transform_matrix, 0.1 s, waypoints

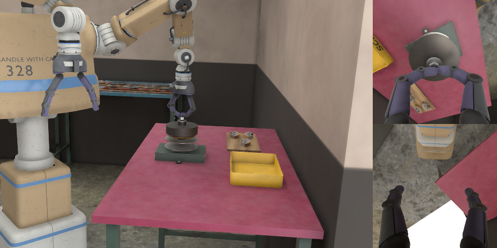R 284 7 280, 0 0 -100, 0 100 0, 126, tips 0 -74 146, 0 74 147. L 129 535 159, 0 0 -100, -93 -36 0, 0, tips 0 14 130, 0 -3 127. Base. Camera 1329 -482 513, -73 64 -23, 65 76 3
right matrix: -1.000 0.000 -0.002 0.284 0.000 1.000 -0.002 0.007 0.002 -0.002 -1.000 0.280; gripper: 0.126; thumb: 0.000 -0.074 0.146; index: 0.000 0.074 0.147
left matrix: 0.358 -0.934 0.000 0.129 -0.934 -0.358 -0.002 0.535 0.002 0.001 -1.000 0.159; gripper: 0.000; thumb: 0.000 0.014 0.130; index: 0.000 -0.003 0.127
base: 0.000 0.000 0.000

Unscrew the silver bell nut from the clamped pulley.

right matrix: -1.000 0.000 -0.001 0.284 0.000 1.000 -0.001 0.007 0.001 -0.001 -1.000 0.280
left matrix: 0.345 -0.939 0.001 0.130 -0.939 -0.345 0.000 0.536 0.001 -0.001 -1.000 0.161; gripper: 0.001; thumb: 0.000 0.010 0.128; index: 0.000 -0.004 0.128
